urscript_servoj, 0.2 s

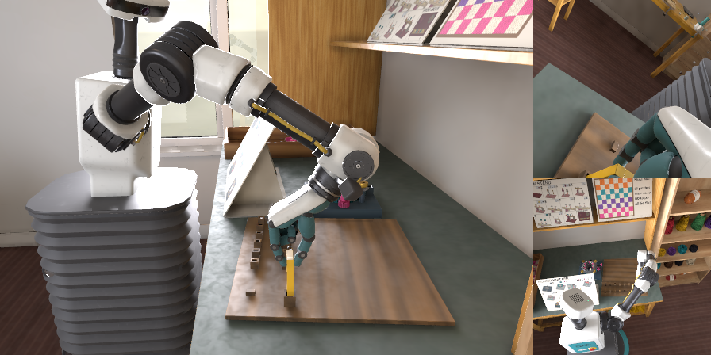R joints -39 136 71 -40 95 -7, 406 -448 102, 1 0 -100, -99 12 -1, 0, tips 15 36 124, 16 58 126, 7 44 64, -10 42 57, -22 42 51. Torso joints 237. Base. Camera 330 -1044 477, 6 94 -34, 100 -7 -2
servoj([-0.6779, 2.3679, 1.2355, -0.6921, 1.6513, -0.1291])
rq_move(255)
set_thumb([0.015, 0.036, 0.124])
set_index([0.016, 0.058, 0.126])
set_middle([0.007, 0.044, 0.064])
set_ring([-0.010, 0.042, 0.057])
set_little([-0.022, 0.042, 0.051])
set_torso([0.237])
set_base([0.000, 0.000, 0.0000])

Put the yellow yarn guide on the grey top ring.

servoj([-0.6168, 2.3723, 1.2269, -0.7021, 1.7182, -0.1305])
rq_move(254)
set_thumb([0.016, 0.051, 0.119])
set_index([0.018, 0.044, 0.121])
set_middle([0.007, 0.045, 0.063])
set_ring([-0.010, 0.043, 0.056])
set_little([-0.021, 0.041, 0.052])
set_base([0.000, 0.000, -0.0002])
